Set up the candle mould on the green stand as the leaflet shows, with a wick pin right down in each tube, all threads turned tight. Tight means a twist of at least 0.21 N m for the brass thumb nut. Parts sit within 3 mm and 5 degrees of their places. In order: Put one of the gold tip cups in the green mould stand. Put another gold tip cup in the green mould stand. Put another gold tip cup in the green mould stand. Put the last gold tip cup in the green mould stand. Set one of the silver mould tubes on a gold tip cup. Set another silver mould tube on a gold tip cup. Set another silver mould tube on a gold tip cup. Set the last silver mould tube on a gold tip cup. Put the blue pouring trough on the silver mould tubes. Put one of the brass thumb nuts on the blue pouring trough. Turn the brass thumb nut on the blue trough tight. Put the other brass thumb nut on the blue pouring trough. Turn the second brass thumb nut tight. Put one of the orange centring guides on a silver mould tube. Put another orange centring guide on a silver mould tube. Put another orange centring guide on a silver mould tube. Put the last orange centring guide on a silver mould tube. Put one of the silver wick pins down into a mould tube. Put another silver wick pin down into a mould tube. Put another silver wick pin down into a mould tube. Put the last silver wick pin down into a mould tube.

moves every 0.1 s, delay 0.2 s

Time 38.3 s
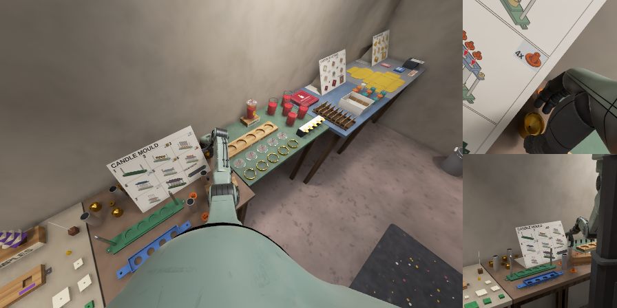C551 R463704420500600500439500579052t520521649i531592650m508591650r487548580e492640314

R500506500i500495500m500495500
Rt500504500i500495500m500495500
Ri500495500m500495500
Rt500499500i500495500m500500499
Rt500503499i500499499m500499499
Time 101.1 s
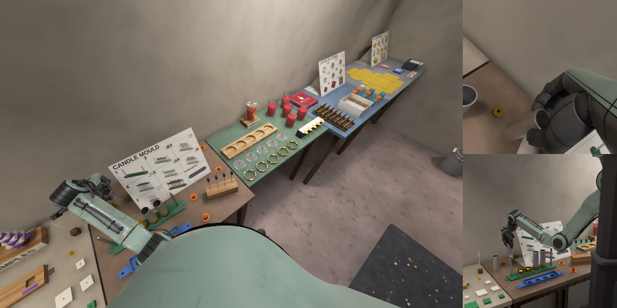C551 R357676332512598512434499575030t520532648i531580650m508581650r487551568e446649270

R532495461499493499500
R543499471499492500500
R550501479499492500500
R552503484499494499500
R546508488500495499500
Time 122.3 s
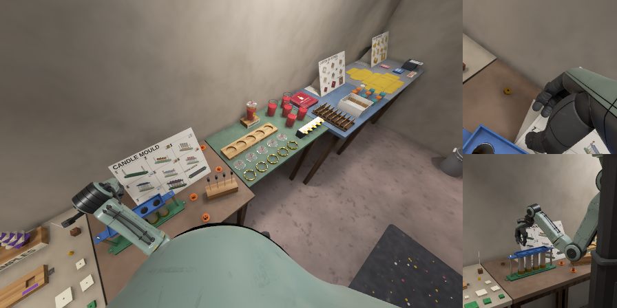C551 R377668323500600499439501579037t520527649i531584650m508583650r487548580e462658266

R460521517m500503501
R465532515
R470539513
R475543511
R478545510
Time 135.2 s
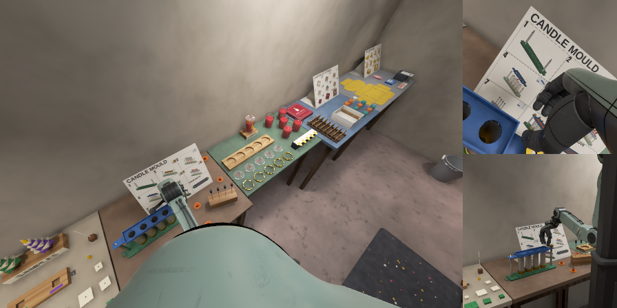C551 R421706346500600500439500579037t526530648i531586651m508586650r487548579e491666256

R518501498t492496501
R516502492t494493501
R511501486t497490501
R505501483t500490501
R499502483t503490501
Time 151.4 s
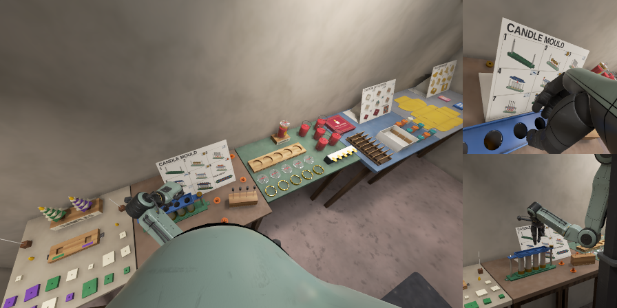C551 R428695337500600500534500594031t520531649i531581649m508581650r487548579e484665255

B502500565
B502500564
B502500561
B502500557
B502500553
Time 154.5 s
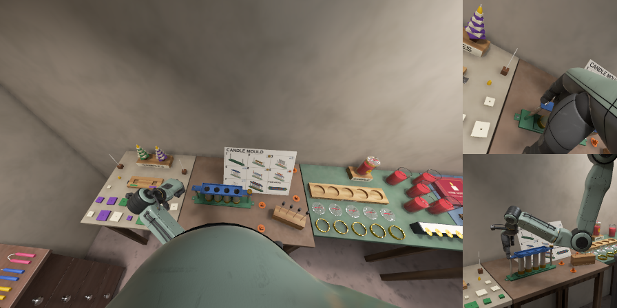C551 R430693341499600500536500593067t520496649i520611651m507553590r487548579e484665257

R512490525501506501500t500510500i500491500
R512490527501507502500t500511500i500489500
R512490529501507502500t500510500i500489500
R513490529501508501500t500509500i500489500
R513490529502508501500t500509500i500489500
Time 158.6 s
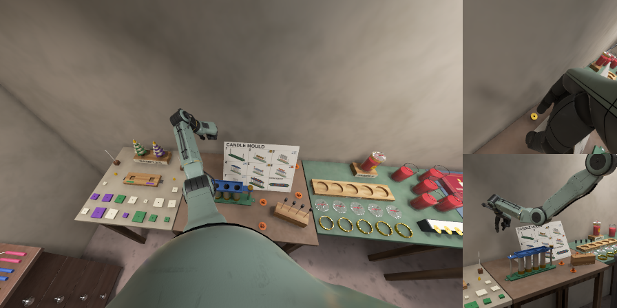C551 R466673424492597523594500534022t519528648i520584650m508552590r487548580e472631317

R500521500e500521500
R500521500e500521500
R500521500e500521500
R500520500e500521500
R500520500e500521500
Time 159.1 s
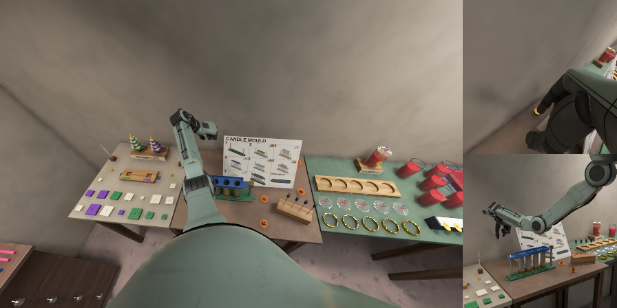C551 R466673424492597523594500534022t519528648i520584650m508552590r487548580e472631317

R500521500e500521500
R500521500e500521499
R500521500e500521499
R500521499e500521500
R500520499e500521500
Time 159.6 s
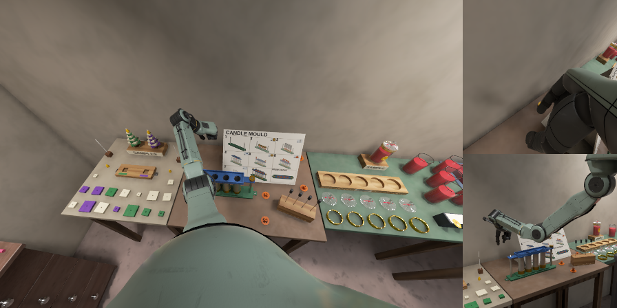C551 R466673424492597523594500534022t519528648i520584650m508552590r487548580e472632317

R500520500e500521500
R500520500e500521500
R500520500e500521500
R500521500e500521500
R500520500e500521500
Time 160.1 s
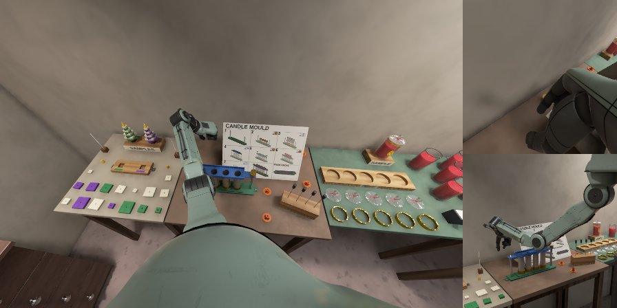C551 R466673424492597523594500533022t519528648i520584650m508552590r487548580e472632317

R500517500e500520500
R500512500e500517501
R500507500e500510501
hold
hold
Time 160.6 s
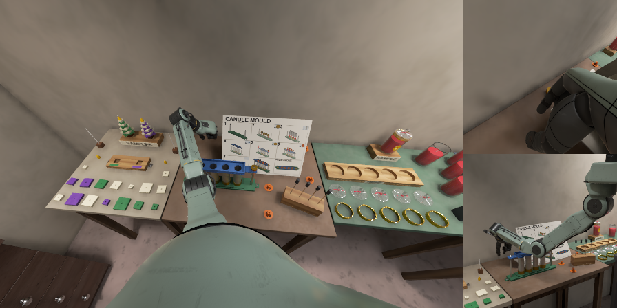C551 R466671424492597523594500533022t519528648i520584650m508552590r487548580e472631317

hold
hold
R504503502501502500500
R508505504503505501500
R513506506505508502500
R516508506506511501500
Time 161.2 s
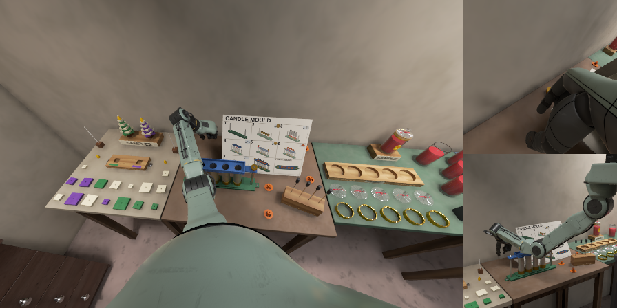C551 R467672425492597523595500532022t519528648i520584650m508552590r487548580e472632317

R516509507506512501500
R516508507506511501500
R516507506506511501500
R516506505506511500500
R515505505506511500500
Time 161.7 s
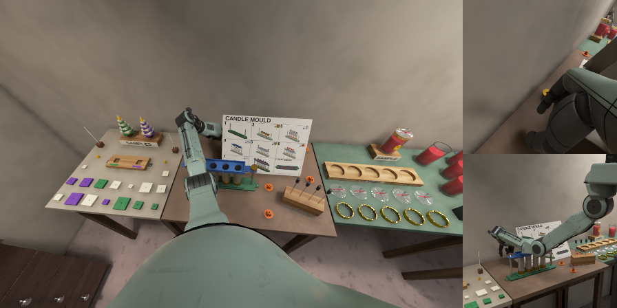C551 R476676429496593536599500512022t519528648i520584650m508552590r487548580e475631319

R514506504506511500500
R514506504505510500500
R514504503505509499500
R515503502504509499500
R515504501504509499500
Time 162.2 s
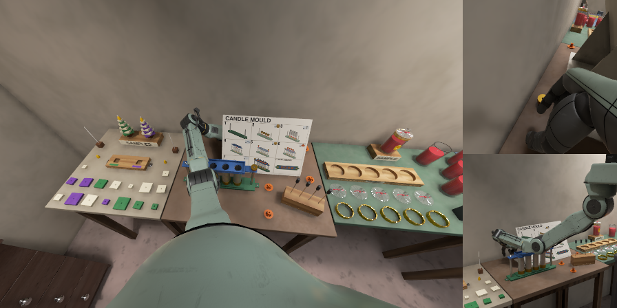C551 R485679432504589546600500491022t519528648i520584650m508552590r487548580e475627322

R515503501504509500500
R515503500503508499500
R515502499502508499500
R514502498502507499500
R513501499502506499500
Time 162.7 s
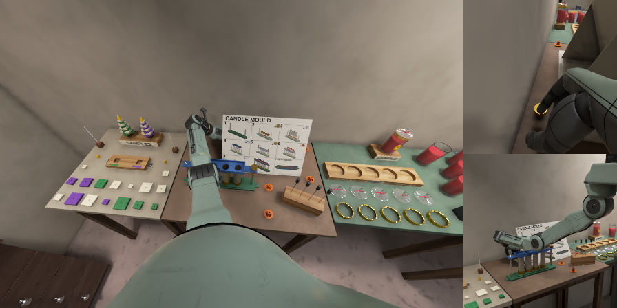C551 R492681433512586550597500476022t519528648i520584650m508552590r487548580e477624325

R511501499502505500500
R506500499501503500500
R502501499
hold
hold
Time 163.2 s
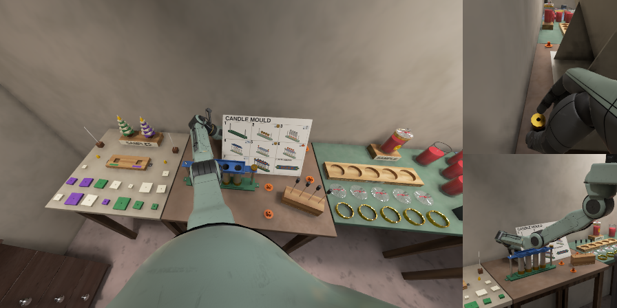C551 R499681432518584552594500467022t519528648i520584650m508552590r487548580e478622327

R505500499
R510502499500501500500
R509507499
R505510500500501500500t500501500i500499500
R502511499t500504500i500496500
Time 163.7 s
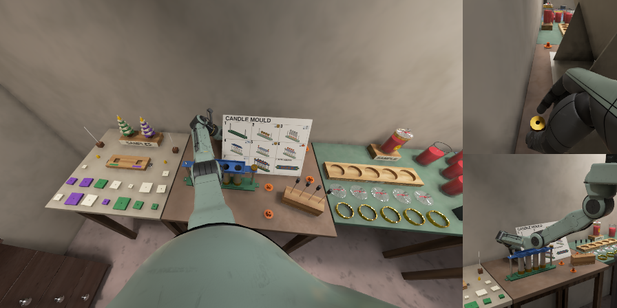C551 R501682432519584551594500466022t519528648i520584650m508552590r487548580e479622327

R501509500
R500505500t500504500i500496500
Rt500503500i501496500
Ri500496500
Rt499503500i500496500
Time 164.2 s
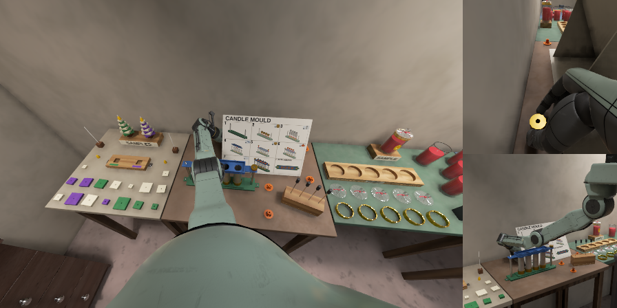C551 R502686432519584551594500465016t520531648i520580650m508552590r487548580e479620329

Rt499504500i499501500
Rt499502500i500498500
Rt500506498i501493498m500500497r500500498
Rt500510497i502487497m500499496r500500496
Rt500511497
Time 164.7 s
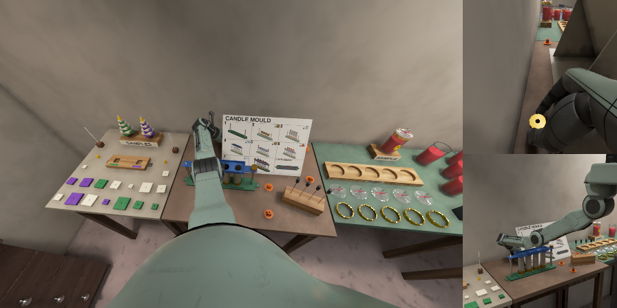C551 R502686432519584551594500465014t520533649i520579650m508552590r487548580e479621329

Rt500512497i502489497m500500496r500500496
Rt500513497m500500496r500500497
Rm500500496r500500497
Rt500512497i501489497m500500496r500501497
hold
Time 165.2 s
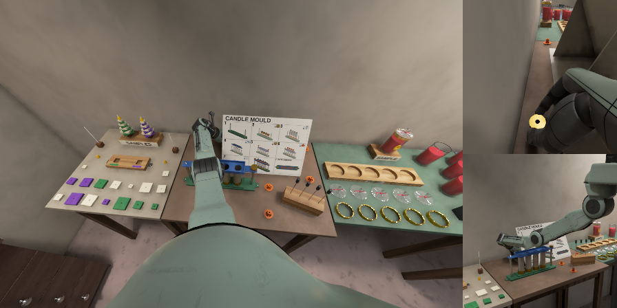C551 R502686432519584551594500465012t520533648i521576650m508552583r487548574e479621329

Rm500500496r500501497
R500500500
R495494500500499500500m500501497r500501497
R489488500500497500500t500510498i501491498
R479484501500493500500t501506499i501495499m500502498r500501498
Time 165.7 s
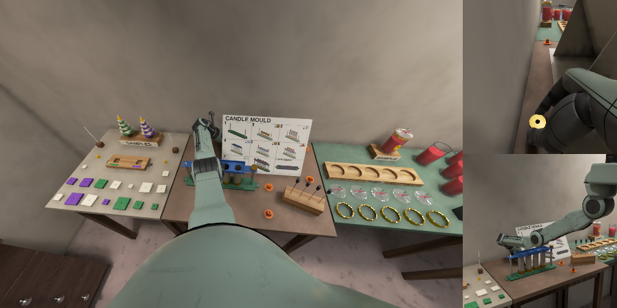C551 R501686432518584551594500466012t519534648i521576650m508552578r487550569e479621328

R470483500500490500500t502505499i501496499m500501500r500501500
R463479499500488499500t502506499i501494498
R461477497500487499500t502507499i501492498
R460474494500487500500t501509498i501491497r500501500
R460473492501488500500t501510498i501490498m500500499r500501499
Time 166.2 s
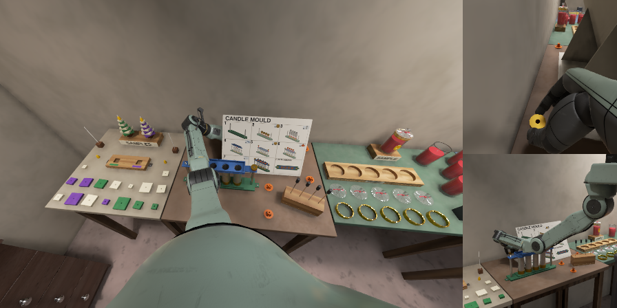C551 R487676432510584553598500482013t520533648i521577650m508554577r487551568e475628322

R463475491501489500500t501511497i501489497
R469480492500491500500t501512497
R478485494500494501500t502513497i502488497
R486490496500496501500
R494495498500498500500
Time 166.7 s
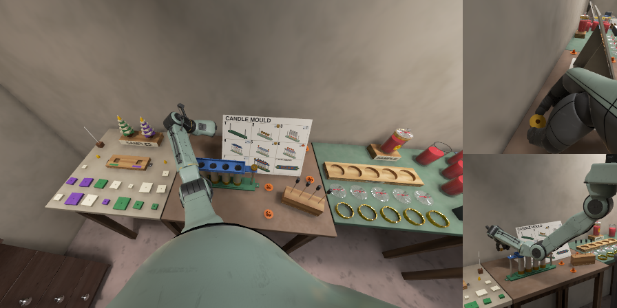C551 R466663427499584554600500503012t520534648i521577650m508554576r487552567e469634314

hold
hold
R500500501
R500497500e500497500
R500491500e500491500
R500484500e500485500
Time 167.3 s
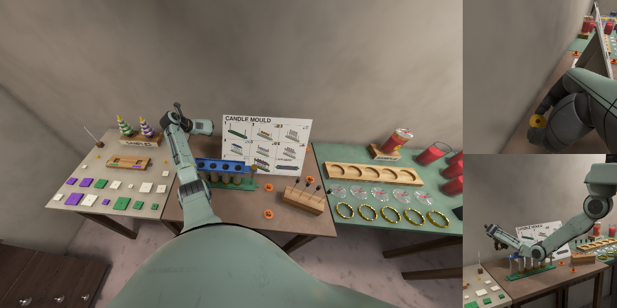C551 R464661427498584554600500504012t520535648i521577650m508554576r487552567e468634313

R500479500e500481500
R500475500e500479501
R500475500e500479501
R500478500e500480500
R500482499e500481500
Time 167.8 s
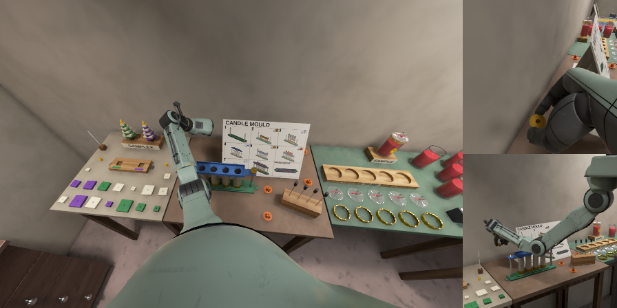C551 R464660427498584555600500504012t520535648i521577650m508554576r487552567e468633314

R500481500e500481500
R500482500e500481500
R500481500e500481500
R501482499e500481500
R500479500e500480500
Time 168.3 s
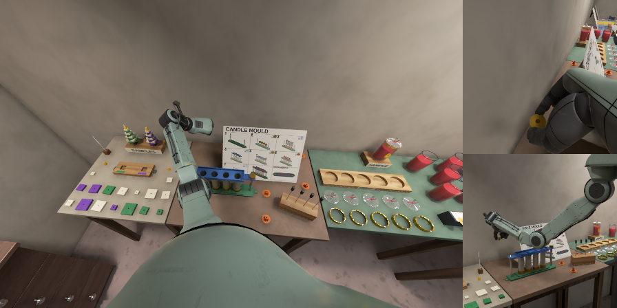C551 R464660427498584554600500504012t520535648i521577650m508554576r487552567e468634314

R500479500e500480500
R500480500e500480500
R500481500e500480500
R500481500t502511498e500480500
R500481500t502508499i501491498e500481499
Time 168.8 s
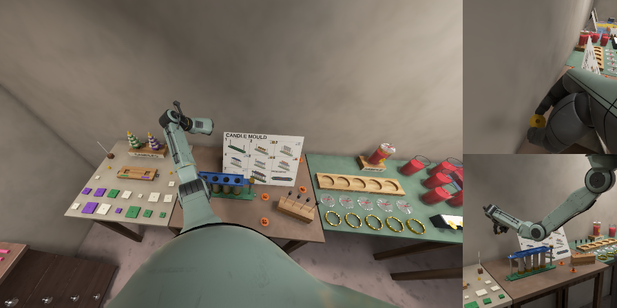C551 R464660427498584554600500504012t520535648i521577650m508554576r487552567e468633314

R500485499t501504499i500494498e501482499
R500491499t502506498i501493498m500500501r500499501e501487499
Rt501509498i501491498
Rt501511498i501490498
Rt501512497i502489497r500500499
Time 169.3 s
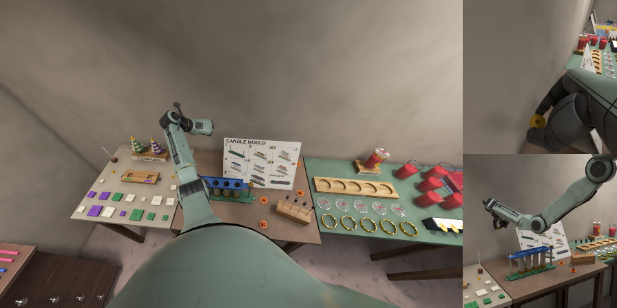C551 R464661427498584554600500504013t520533649i521577650m508554576r487552568e468634314

Rt501512497i502487496m500500499
hold
R500500498500499500500
R499501494500496500500
R498502488500492500500
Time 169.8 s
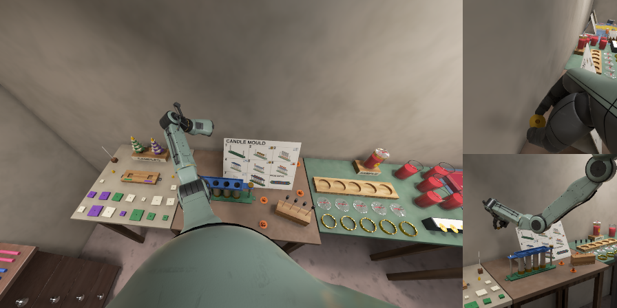C551 R464661427498584554600500504012t520534649i521576650m508554576r487551567e468635313

R497502482500488500500
R496504476500485500500
R496505473500483500500
R495505472500482500500
R495505472500482500500
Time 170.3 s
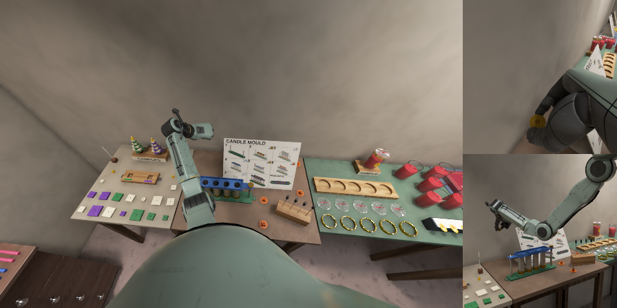C551 R462663417486584552597500525012t520534649i521576650m508554576r487551567e474648300

R495506472500482500500
R496506473500482501500
R496506473500481501500
R495507474500481500500
R495508475500482500500
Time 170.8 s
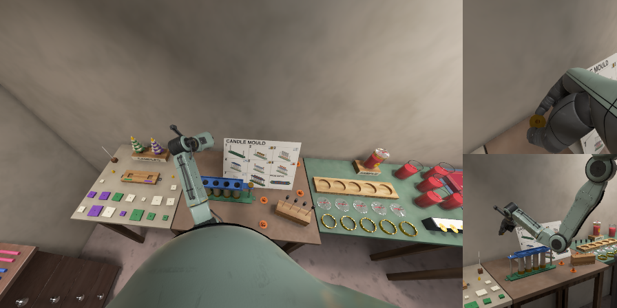C551 R459666403471584546584500554012t520534649i521576650m508554576r487551567e481657285

R495508476500482501500
R495509476500482501500
R496510477500481500500
R496510477500481500500
R495509475500482501500
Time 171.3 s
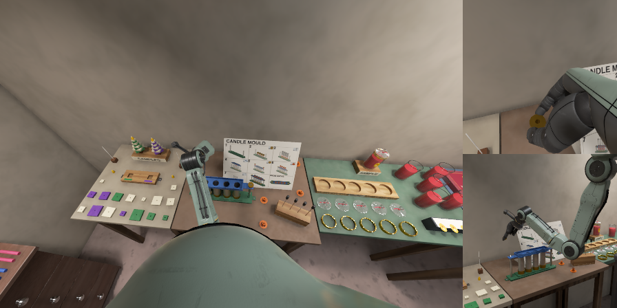C551 R455671387456584531558500582012t520534649i521576650m508554576r487551567e491664268

R494508472500482501500
R493507470499482500500
R493507469499482500500
R494507471500484500500
R494508476500487501500
